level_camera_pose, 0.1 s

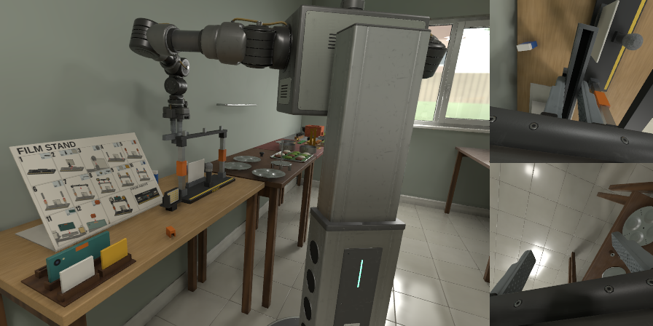R 474 47 1370, 0 100 0, -99 0 -13, 110. L -292 170 1189, 0 100 1, 90 1 -44, 19. Camera 417, 1 23 97, 100 -4 0
R618512592500600500401500487110 L427542547500600501590501456019

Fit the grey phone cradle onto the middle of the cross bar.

L434531548500600500590500456000
